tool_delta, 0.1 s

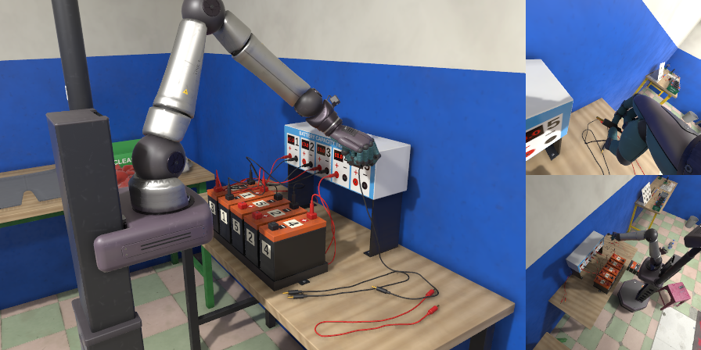R 269 356 1114, 25 96 13, 83 -14 -55, 0, tips 18 36 106, 19 56 107, 6 45 63, -10 42 56, -22 42 51. Base. Camera 1502, -1 32 95, 100 2 0

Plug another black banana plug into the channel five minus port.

R506456550514488530501t502521489i506477480m500500500r499499501l501499500 B500500500
